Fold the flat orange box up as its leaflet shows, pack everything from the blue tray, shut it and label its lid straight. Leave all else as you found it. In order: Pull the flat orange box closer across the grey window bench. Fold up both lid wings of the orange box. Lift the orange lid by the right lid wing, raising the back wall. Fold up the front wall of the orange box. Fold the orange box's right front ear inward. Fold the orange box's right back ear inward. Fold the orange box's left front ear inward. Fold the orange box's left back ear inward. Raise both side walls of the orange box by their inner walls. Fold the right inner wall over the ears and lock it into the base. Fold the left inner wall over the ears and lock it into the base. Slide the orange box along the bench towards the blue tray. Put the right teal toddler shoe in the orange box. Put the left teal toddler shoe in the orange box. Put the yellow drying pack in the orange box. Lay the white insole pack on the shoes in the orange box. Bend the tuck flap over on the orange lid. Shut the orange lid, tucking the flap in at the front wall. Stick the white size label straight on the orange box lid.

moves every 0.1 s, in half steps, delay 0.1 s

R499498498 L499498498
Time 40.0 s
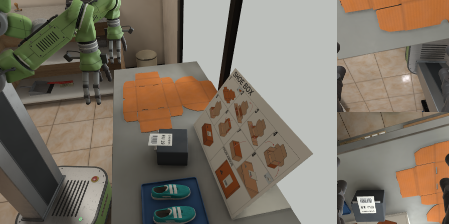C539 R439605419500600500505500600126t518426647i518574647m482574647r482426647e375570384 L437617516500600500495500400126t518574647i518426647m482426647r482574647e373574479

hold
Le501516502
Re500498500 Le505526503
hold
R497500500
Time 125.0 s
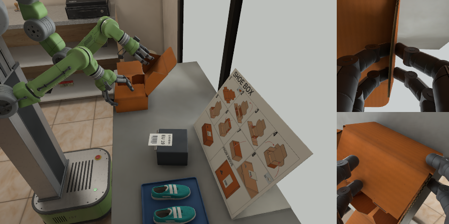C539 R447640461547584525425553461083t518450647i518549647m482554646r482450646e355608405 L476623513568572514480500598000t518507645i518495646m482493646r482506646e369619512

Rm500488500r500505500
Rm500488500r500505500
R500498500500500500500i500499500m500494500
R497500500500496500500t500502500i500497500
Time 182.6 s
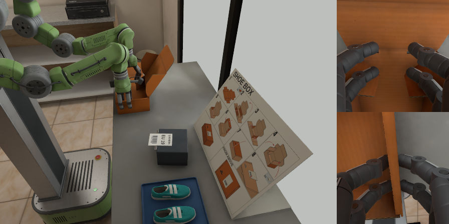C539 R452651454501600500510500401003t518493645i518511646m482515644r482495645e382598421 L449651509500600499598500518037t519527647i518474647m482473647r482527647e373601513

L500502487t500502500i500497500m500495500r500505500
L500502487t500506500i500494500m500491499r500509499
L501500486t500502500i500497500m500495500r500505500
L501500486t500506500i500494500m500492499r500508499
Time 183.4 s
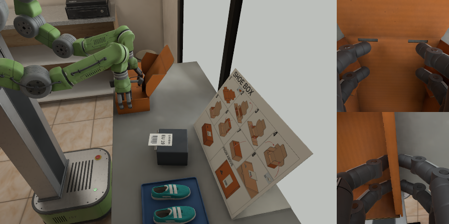C539 R452651454501600500510500400003t518493645i518511646m482515644r482495645e382598421 L450652504500600499598500518056t519536647i518464647m482459646r482541646e374602511

L499500496t500503500m500495500r500504500
L498500494t500506500i500494500m500493500r500507500
L498498494r500505500
L499498496t500506500i500494500m500493500r500507500
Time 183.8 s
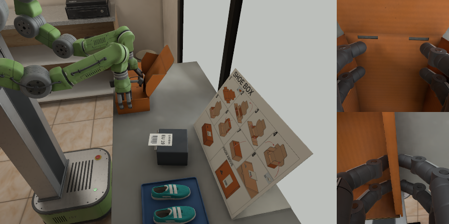C539 R452651454501600500510500400003t518493645i518511646m482515644r482495645e382598421 L450652503500600499598500518068t519542647i518458647m482453646r482546646e375602511

L499500496m500495499
L499500496t500505500i500495500m500493499r500507499
L501498494t499505499i500496500
L501498494t499507499i500495500m500491499r500507499
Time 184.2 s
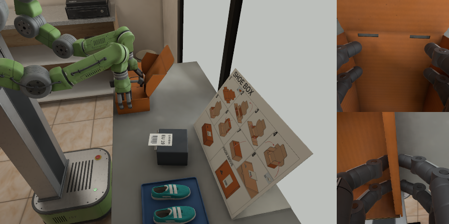C539 R452651454501600500510500400003t518493645i518511646m482515644r482495645e382598421 L450652502500600499598500518079t519547647i518453647m482450646r482552646e375602511

L501500494m500492499r500505500
Ri500460473r500526485 L499500493t500507500i500495500m500489499r500508500
Lt500506500m500489499
Lr500507499
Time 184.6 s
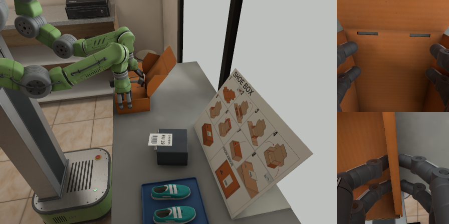C539 R452651454501600500510500400003t518493645i518512646m482515644r482495645e382598421 L451652501500600499598500518091t518554646i518448647m482447647r482555647e375602511

Lm500490498
R497500503502500499500
Lt501500499
Lt501499499r500506498
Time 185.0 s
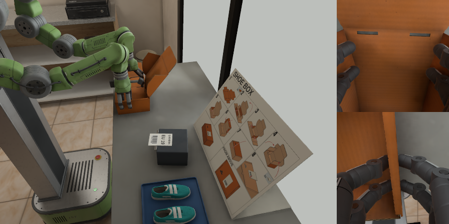C539 R452651454502600500510500400003t518493645i518512646m482515644r482495645e382598421 L451652501500600499598500518097t518558647i518445647m482446647r482555647e375602511

hold
Rr500525486 Lt500499500
L499482496t500494501i500504500m500501499r500497500
L499454493t500493501m500504500r500495500
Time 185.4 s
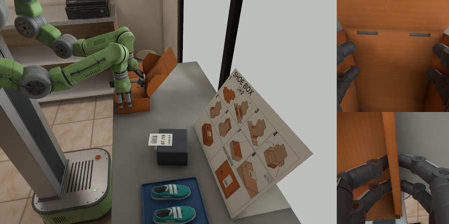C539 R452651454502600500510500400003t518493645i518512646m482515644r482495645e382598421 L451652501500600499598500518095t519556646i518445647m482446647r482555647e375602511

L501432492t500490501i500509500r500495500
L499428496t500497500i500505500m500505500r500495500
L494432521t500494500i500508500m500509500r500491500
L489432556t500494500i500505500m500510500r500495500
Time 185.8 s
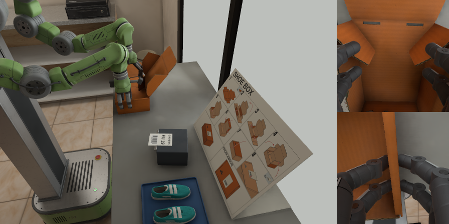C539 R452651454501600500510500400003t518493645i518511646m482514644r482495645e382598421 L451640500500600499598500518079t519547647i518452647m482450647r482549647e377597510

L482446585501500502500t500493500m500510500r500495500
L479466600t500493500i500505500m500505500r500495500
L479484609t500496500i500505500m500505500
Ri500460472 L478494612498500501500t500496500i500505500m500505500r500495500
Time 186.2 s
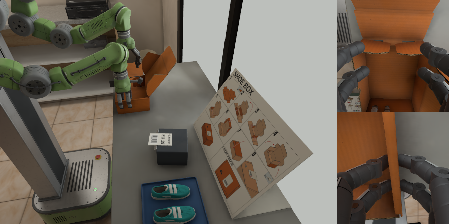C539 R452651454501600500510500400003t518493645i518511646m482514644r482495645e382598421 L448629515500600499598500518067t519540647i518458647m482460647r482543647e374590514

L480508610489500499500t500495500i500505500m500505500r500495500
L482524606479500497500t500495500i500505500m500505500r500495500
L484536594472500495500t500495500i500505500m500505500r500495500
L486542580468500493500i500505500r500495500
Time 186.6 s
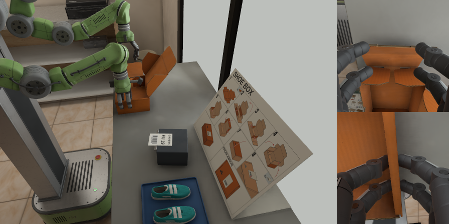C539 R452651454501600501510500400003t518493645i518511646m482514644r482495645e382598421 L444631538501599490598501518055t519534647i518464647m482465647r482537647e373589520

L489534553474500493500i500503499m500503499r500498499
L495516522t500493498i500509498m500509498r500491498
Lt500499500i500502500m500500499r500498500
Rt501526483r500524486 Lm500498501
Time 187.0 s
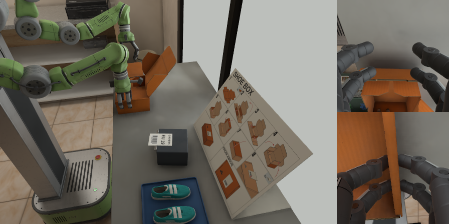C539 R452651455501600500510500400003t518493645i518511646m482514644r482495645e382598421 L443638550505596472598500518045t519530647i518469646m482471646r482532646e375591527

Lm500496501
hold
L500500497i500499500
L504508483498498501500
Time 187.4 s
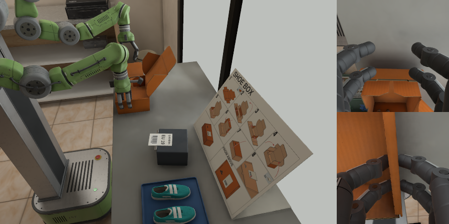C539 R452651454501600500510500400003t518493645i518511646m482514644r482495645e382598421 L443637549505596473598500518045t519530647i518470647m482469647r482531646e375591526

L508512470498494501500
L506500464497484505500
Ri500459471m500473486r500524487 L504482461495472507500
L502474459495466509500
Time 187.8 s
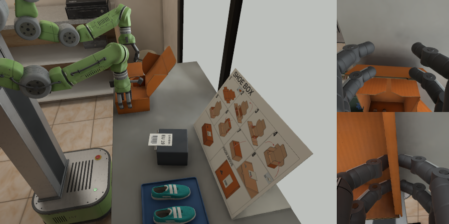C539 R452651454501600500510500400003t518493645i518511646m482514644r482495645e382598421 L444639544504596472597502523045t519530647i518469647m482469647r482531646e375593525

L503472456496464511500
L504472455498464510500
L504476455499466511500
L501484457499466511500
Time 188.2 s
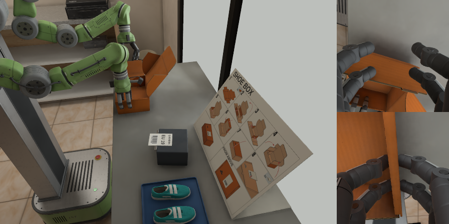C539 R452651454501600500510500400003t518493645i518511646m482514644r482495645e382598421 L445633535505596471587509548045t519530647i518469647m482469647r482531646e374593522

L499492462499466511500
L499496464498464510500
L499498464498464510500
L499500464499466511500
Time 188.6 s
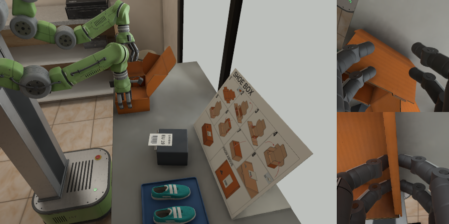C539 R452651454501600500510500400003t519493645i518511646m482514644r482495645e382598421 L445631527505596472571516568045t519530647i518469647m482469647r482531646e373595520

L499502467499466511500
L498502470498466510500
L498506473495464509500
L498508473495464509500m500499500
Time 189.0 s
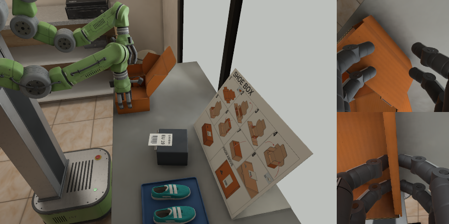C539 R452651454501600500510500400003t519493645i518511646m482514644r482495645e382598421 L445631520505596472550522584045t519530647i518469647m482470647r482531646e373598518

L497508474496466511500
L495508475496466511500
L495508478495466509500m500498500
L496510480495466509500
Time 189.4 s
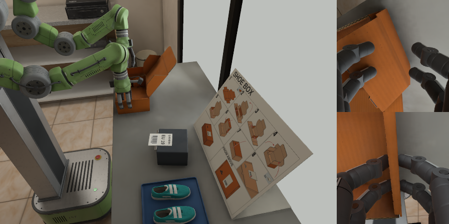C539 R452651454501600500510500400003t519493645i518511646m482514644r482495645e382598421 L445633515505595471525527593045t519530647i518469647m482470646r482531646e372602517

L496512483496466511500m500497501
L497512484496466511500
L496510485495468509500
L497506490497480505500
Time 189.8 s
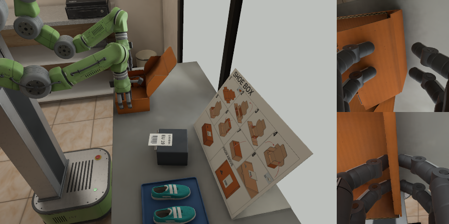C539 R452651454501600500510500400003t519493645i518511646m482514644r482495645e382598421 L444635511506595469498531595045t519530647i518469647m482469646r482531646e371606517

hold
hold
L499502498497500500500
L501512492484498500500e498508504
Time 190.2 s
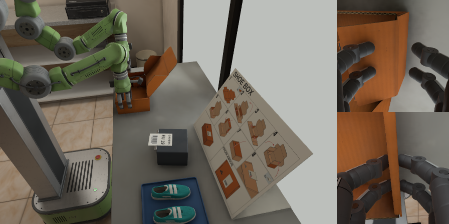C539 R452651454501600500510500400003t519493645i518511646m482514644r482495645e382598421 L444636510506594468489533594045t519530647i518469647m482469647r482531646e371607517

Re500500500 L504522483473496499500t500499499i500501500m500499500e497518505
Rt500527483i500459470r500523488 L505530481476496499500m500500501r500499500
L503532482489496499500t500498500i500501500m500502500r500498500
L501530486507498502500t500496499i500505499m500506499r500494499
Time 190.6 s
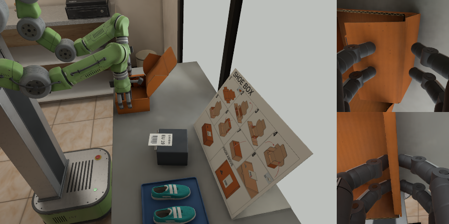C539 R452651454501600500510500400003t519493645i518511646m482514644r482495645e382598421 L445640507507589455487546588043t519530646i518471646m482469647r482531646e371610518

L501524489524500504500t500491498i500512497m500513496r500487497
L498522491534500503500t500486496i500520495m500521494r500480494
L498526491535500505500t500493499i500511498m500510498r500490498
L498534491531500506500t500499500i500501500m500499501r500498500
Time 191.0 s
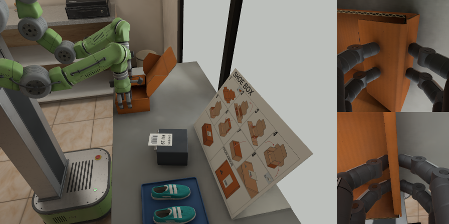C539 R452651454501600500510500400003t518493645i518511646m482514644r482495646e382598421 L446645505506594467485534593029t519523645i518478644m482479644r482523645e370612516

L498540494527500504500
L497538497521500503500t500499500i500497501m500497501r500498500
L497528500515500503500t500494499i500504500m500505499r500492499
L497520503510500499500t500493499i500507499m500507498r500491498
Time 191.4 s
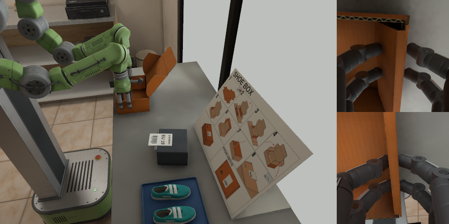C539 R452651454501600500510500400003t518493645i518511646m482514644r482494646e382598421 L446652505503599486485514598028t519523645i518479644m482478645r482523645e370612514

L495516504506500495500t500493499i500509498m500508498r500490498
L494512502504500492500t500492499i500509498m500508499r500489498
L493508501499498490500t500492498i500509498m500508499r500489498
L491508502495498488500t500492498i500510498m500509498r500488497
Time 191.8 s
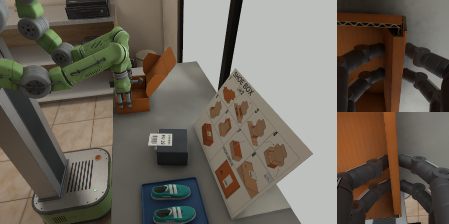C539 R452651454501600500510500400003t518493645i518511646m482514644r482495646e382598421 L445655506506600492485509598018t519518644i518484644m482484644r482518644e368614513

L490508503495498488500t500491497i500511497m500510497r500487496
L490510503497500487500t500491497i500513496m500512496r500486495
L488512505497500487500t500491497i500515495m500514494r500486494
L487512503497498487500t500490496i500516494m500515493r500485493
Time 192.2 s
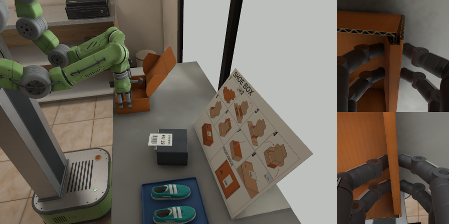C539 R452651454501600500510500400003t518493645i518511646m482514644r482495646e382598421 L445655507515598489485513598016t519516644i518484644m482484645r482516645e362615513

Ri500458469m500474487 L488512505498498488500i500517494m500517493r500484493
L487512506497498487500t500490496i500518493m500518492r500483492
L487512506497498487500t500489496i500519493m500519491r500482492
R500500500 Li500520493m500520491
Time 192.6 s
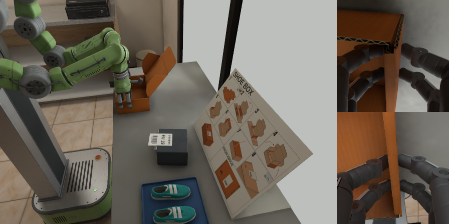C539 R452651454501600501510500400003t518493646i518511646m482514644r482495646e382598421 L444655507523596487485517597014t519514643i518485643m482485645r482514644e356617513

Lt500490497i500520493m500520490r500482491
L494510499500500497500
Lt500488496i500519492m500520490r500480490
Lt500487495i500520491r500479489
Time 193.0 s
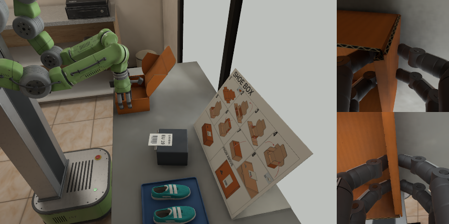C539 R452651454501600500510500401003t518493646i518511646m482514644r482495645e382598421 L444656508527596487485518597004t519511642i518491642m482490643r482510643e353617513

Lt500486495i500521490m500522489r500478489
Lt500486494i500522489m500523487r500477488
Rt500515492i500476487m500486494r500512494 Lt500485493i500524488m500525486r500476487
R498498501t500499500i500499500m500499500r500501500 Lt500484493i500525487m500526485r500475486
Ri500501500m500501500r500499500
Rt500499500i500501500m500501500r500499500
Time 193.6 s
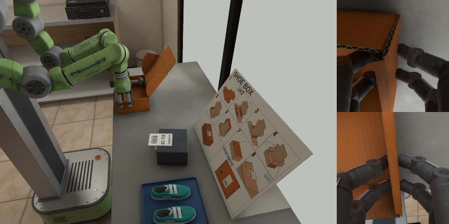C539 R452650454501600500510500401004t518492646i518512647m482515644r482494646e382598421 L444656508527595487485517597003t518510642i518491642m482490643r482509643e353617513

Rt500499500i500501500m500501500r500498500
Rt500498500i500501500m500501500r500497500
R500488500t500489500i500507499m500510501r500486500
R500468500t500488500i500510499m500515501r500485500
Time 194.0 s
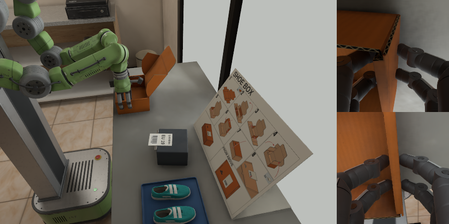C539 R452650454502600500510500400009t518490646i518515647m482518645r482492646e382598421 L444656508527595487485517597003t518510642i518491643m482490643r482509643e353617513

R499448498i500508499m500512501
R499434498i500504500m500504501r500494501
R503438519501498502500t500502501i500497501m500493501r500501501
R509456552507496502500t500501500i500497500m500498500r500502500
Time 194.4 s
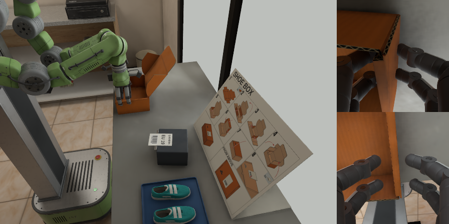C539 R452641454502600501510500400030t518478646i518524646m482530646r482478646e382594421 L444656508527595487485517597003t518510642i518491643m482490643r482509643e353617513

R515474581511494504500t500509498i500487496m500488497r500514496
R519482591514494504500t500504500i500496500m500497500r500504500
R517488595514494504500t500503501i500497501m500492501r500503501
R515492597514494504500t500502501i500499502m500491502r500501502
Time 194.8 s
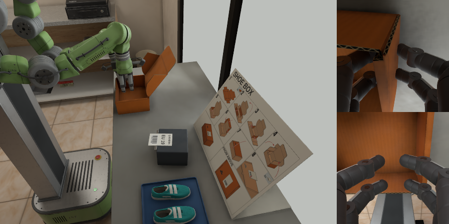C539 R454634469500600507513507401015t518484645i518515645m482521645r482486645e390591427 L444656508527596487485517597003t518510642i518491643m482490643r482509643e353617513

R513498596515496503500t500504500i500496500m500489500r500504500
R513504596515498503500t500505500i500495500m500494500r500505500
R510508596514498504500t500505500i500495500m500494500r500505500
R508510597513500503500t500505500i500495500m500495500r500505500
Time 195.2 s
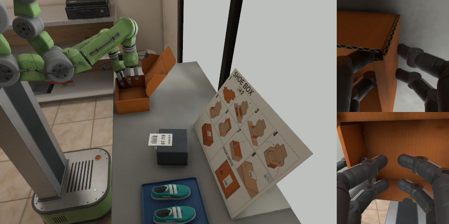C539 R457633490496599516516516403010t518487646i518513646m482513647r482488646e400591436 L444656508527596487485517597003t518510642i518490643m482490643r482509643e353617513

R506516579511500501500t500505500i500495500m500495500r500505500
R503524550508500501500t500505500i500495500m500494500r500505500
R501522523t500504500i500495500r500504500
R501512507t500507497i500489495m500489495r500511495
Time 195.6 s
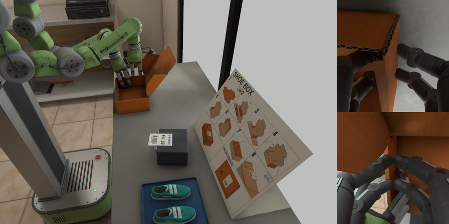C539 R459637507493597522516523404000t518493647i518508647m482508647r482493647e405591444 L444656508527595487485518597003t518510642i518490643m482490643r482509643e353617513

Rt500517491i500476486m500476486r500524486
Rt500511495i500483492m500483492r500517492
Rt500503499i500495498m500495498r500505498 Lt500485493i500526486m500527484
R499500498502500499500i500496498
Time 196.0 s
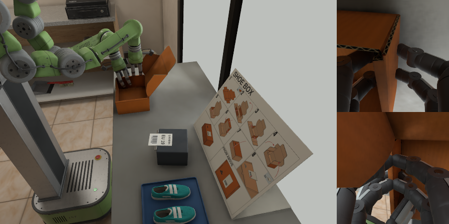C539 R459638508494597523516524404000t518495646i518506646m482505646r482495646e405592445 L443656508527595487485517597003t518510642i518490643m482490643r482509643e353617513

Rr500505498
R499506496t500503498
R499514496m500495497
R499516496i500495498r500505497
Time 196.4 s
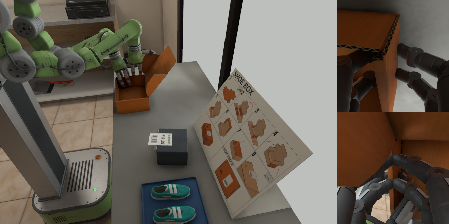C539 R459639508494597523516524404000t518495647i518507647m482506647r482494647e405593444 L444656508527595487485517597003t518510642i518490643m482490643r482509643e353617513

R500514497t500503498
R499514498m500495498r500504498
R497520497t501512494i500482491m500482491r500517491
R497526497t501521488i500470480m500469480r500529481
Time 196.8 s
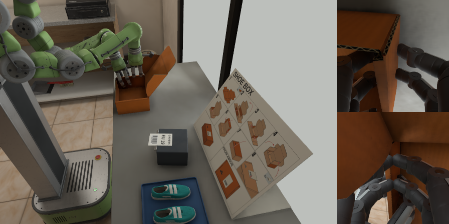C539 R459641508495597524517525404000t518494646i518507646m482507646r482494646e405593444 L443656508527595487485517597003t518510642i518490643m482490643r482509643e353617513

R499530496t501525485i500464475m500464474r500535475
Rr500534476
Rm500464475r500534477
hold
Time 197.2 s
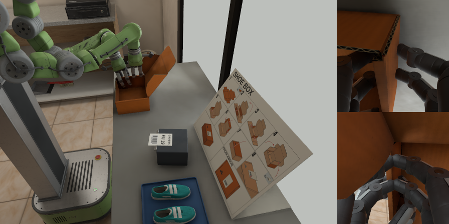C539 R459641508496597525517526405000t518496644i518505646m482506646r482496644e404594444 L443656508527595487485517597003t518510642i518490643m482490644r482509643e353617513

Rt501524486r500534477
Lt500487494i499524487m499525485r499477487
Rm500463475 Lt500494497i500511495m500512494r500489495
Lt500501500i500500501m500500501r500500501
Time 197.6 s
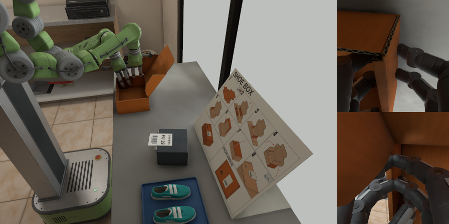C539 R459641508496597525517526405000t518496644i518505646m482506646r482497645e404594444 L443656508527595487485517597004t518510642i518490643m482490644r482509643e353617513

Li500499500m500499500r500501500
Lt500502500i500499500m500499500r500501500
Lt500502500i500499499m500498499r500502499
L500502500t500503501i500497500m500497500r500503500
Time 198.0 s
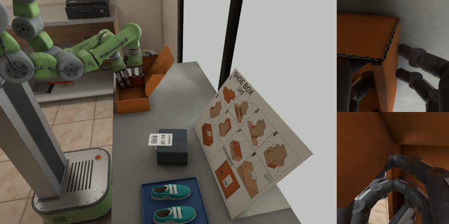C539 R459641508496597525517526405000t518496644i518505646m482506646r482497645e404594444 L443656508527595487485518597008t518512643i518488644m482487644r482511643e353617513

Lt500510503i500490502m500490501r500511502
Lt500511503i500489503m500490502r500511503
hold
Lt500504501i500495501m500495501r500505501
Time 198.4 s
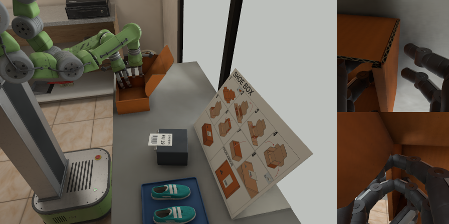C539 R459641508496597525517526405000t518496644i518505646m482506646r482497645e404594444 L443656508527595487485518597027t518522645i518479646m482479645r482521645e352617513

Lr500503501
Lt500501501m500498501
Li500499501
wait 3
L503502500
L506502501
L506502501
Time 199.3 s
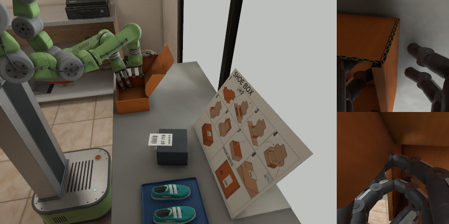C539 R459641508496597525517526405000t518496644i518505646m482506646r482497645e404594444 L443656508527595487485518597034t518525647i518475647m482475647r482525647e352617513

hold
hold
R499510496t500523488i500467478m500465477r500532479
R496492493t500520490i500470482m500469481r500528483
R491480479497502503500t500519491i500473485m500472484r500526485
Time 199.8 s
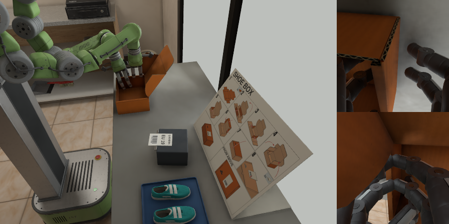C539 R459641508495597525517525405000t518496645i518505645m482505646r482496645e404594444 L443657508527595487485518597034t518525647i518475647m482475647r482525647e353617513

R484472462499502498500t500517491i500475486m500474485r500525486
R488472439499502498500t501515492i500475486m500475486r500523487
R500476422497504500500i500476487m500476487r500522488
R507480418494516502500t500510495i500482491m500482491r500516492
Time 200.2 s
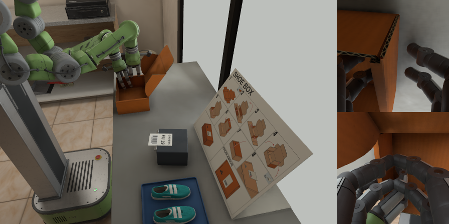C539 R457637500496597524516524404000t518496646i518506647m482506647r482496646e401594439 L444657508527595487485518597034t518525647i518475647m482475647r482525647e353617513

R509486420490526503500t500502499i500493497m500493497r500505498
R508490428488532505500t500491501i500506500m500506500r500492501
R504492436490536506500t500495500i500503500m500504500r500495500
R501490439491536505500t500492500i500508500m500508500r500491500
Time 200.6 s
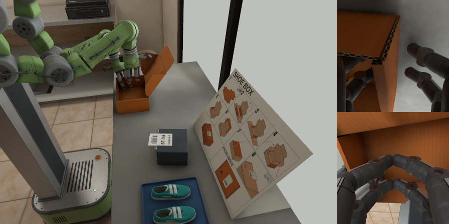C539 R459633484498598519500519402000t518493646i518507647m482507647r482494646e398594432 L444657508527595487485518597034t518525647i518475647m482475647r482525647e353617513

R501490439490536503500t500497500i500503500m500504500r500496500 L499498498501500502500t500498500i500502500m500503500r500498500
R503492441490536503500t500493500i500508500m500508500r500492500 L502490499506500510500t500496499i500506498m500506498r500495498
R503492441488536505500t500498500i500503500m500503500r500497500 L507478499511500522500t500492498i500512497m500512497r500488497
R504492439490534506500t500494500i500507500m500506500r500494500 L512472498515500527500t500497500i500503500m500503500r500497500
